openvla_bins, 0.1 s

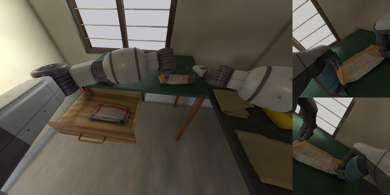R 310 -117 675, 1 38 93, 10 -92 37, 0, tips 20 51 154, 32 62 155, 6 63 154. L 131 -143 668, 7 52 85, -11 85 -51, 69, tips 21 -14 153, 30 -103 154, 6 -102 155. Base. Head 7 46. Camera 1237, 0 -70 -72

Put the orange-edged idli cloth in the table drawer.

128 128 128 128 128 128 0 128 128 128 128 128 128 128 128 128 128 126 128 121 128 128 146 128 128 128 128 128 128 128 128 128 128 128 128 128 128
